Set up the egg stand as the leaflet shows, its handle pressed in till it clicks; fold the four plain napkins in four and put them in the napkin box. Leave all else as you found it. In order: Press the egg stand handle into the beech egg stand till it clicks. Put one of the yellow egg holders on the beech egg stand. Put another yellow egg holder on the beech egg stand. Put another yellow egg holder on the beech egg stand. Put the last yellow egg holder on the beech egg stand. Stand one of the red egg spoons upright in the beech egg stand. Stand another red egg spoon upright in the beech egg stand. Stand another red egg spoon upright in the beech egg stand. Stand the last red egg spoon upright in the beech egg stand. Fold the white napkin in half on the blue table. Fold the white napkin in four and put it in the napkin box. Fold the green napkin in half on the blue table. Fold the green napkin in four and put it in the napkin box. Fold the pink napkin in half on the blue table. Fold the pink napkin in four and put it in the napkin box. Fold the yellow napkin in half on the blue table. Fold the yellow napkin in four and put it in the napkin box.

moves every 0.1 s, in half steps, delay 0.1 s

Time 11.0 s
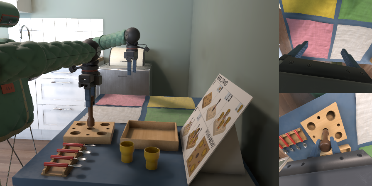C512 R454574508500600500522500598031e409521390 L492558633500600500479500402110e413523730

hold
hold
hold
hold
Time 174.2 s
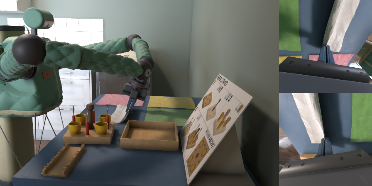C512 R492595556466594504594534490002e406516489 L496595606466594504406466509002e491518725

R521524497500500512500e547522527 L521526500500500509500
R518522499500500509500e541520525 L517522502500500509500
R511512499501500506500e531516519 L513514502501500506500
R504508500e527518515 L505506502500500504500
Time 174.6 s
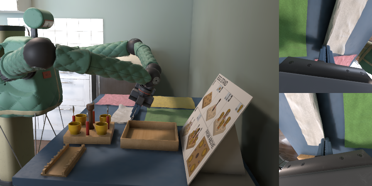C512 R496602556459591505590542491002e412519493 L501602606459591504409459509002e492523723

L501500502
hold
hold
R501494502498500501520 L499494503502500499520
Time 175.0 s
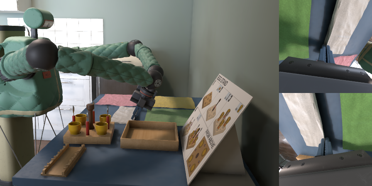C512 R497602556458591505590542491002e412519493 L502602605458591504410458509002e492524723

R501492502
L499494503500500500500
hold
hold
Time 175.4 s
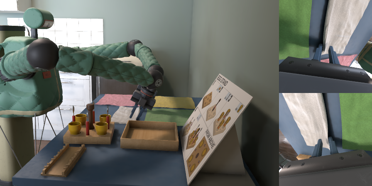C512 R497602556458591504590542490022e413519493 L502602606458591504410458509022e492524723

hold
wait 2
R503494501 L503494501
R507490501500500500503 L507490501500500500503
R516484500 L516484500
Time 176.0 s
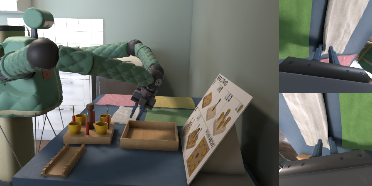C512 R498601555458591504590542490024e413519494 L503601605458591504410458509024e492524723

R523478501502500499500 L522478499
R523468501 L524470498499500498500
R518460499 L518462499
R513454499 L514454501e499490485
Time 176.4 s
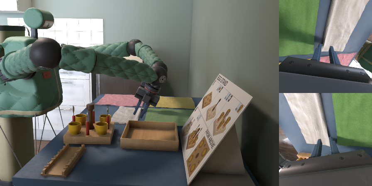C512 R503595555458591505590542491025e415517496 L508595605458591504410458509025e492522722

R510452501 L512450500e498486483
R506456503 L507456501e499492485
R507462501 L505464502e499498487
R504472500 L505472502e501504486
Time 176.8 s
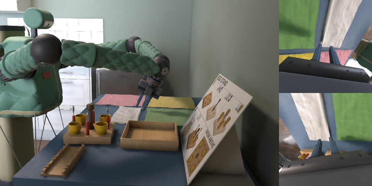C512 R505587555458591505590542491025e415514497 L510587605459591504410458509025e491517721

R503482501 L503482501e501506486
L499492503e502510487
L499494503e502510487
hold
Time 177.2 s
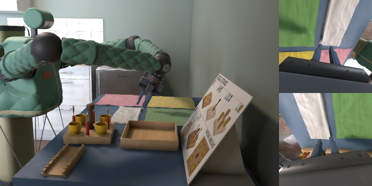C512 R505585555458591505590542491025e415513497 L511584605459591504409458509025e491516721

hold
R497496504499502498500 L495498503500496500500
R498496505498508496503 L492498502501492497503
R499494507496514493500 L487496501502486495500
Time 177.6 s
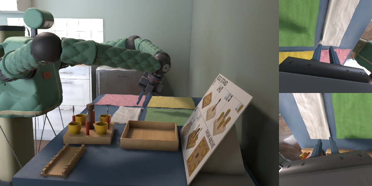C512 R505585555459591506590541488025e415513497 L510585605459591503409459506025e491516722

R499494510492522490506e502494504 L481496499504480491505
R500494512492528489500 L475496500505474488500
R501492513492530489500 L473494501504470486503e494478506
R500494512492532489500 L473494501505468488500e493476504
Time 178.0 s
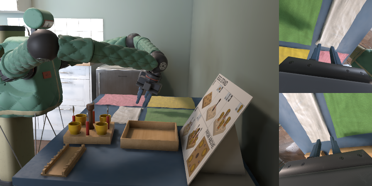C512 R506584557467594507589533469031e412510496 L505584604466594500407466488033e489511725

R500494512491534487505 L474494498505468488500e493476499
R500494512492532486500 L474494498505468488500e494476497
R501494513492532486500 L473496501506468485504
R501494513491532487500 L473494501506468485500
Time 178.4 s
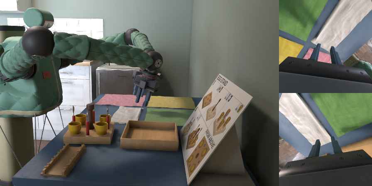C512 R506584559479597508581522446036e408507494 L500584604476597496410476464037e487502727

R500494512491532487504 L473494501505468488500
R501492511491534487500 L473494501505468488500
R501494511493532488503 L473494501507470487505e488466482
R501494511492532486500 L473496501507470487500e485462476
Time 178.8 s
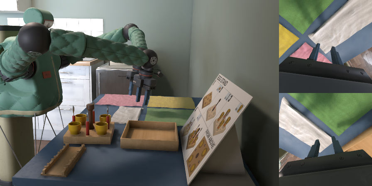C512 R507583561491599505565510425043e406504493 L494583603487599497420488441042e483494726

R499494510491532487500e503484510 L474494498504468486500
R496494514492534490500e509486513 L472494499504468486500
R494496519493534495503e512488514 L474494498505468488504
R495500523494534497500e519490517 L475498491503468489500
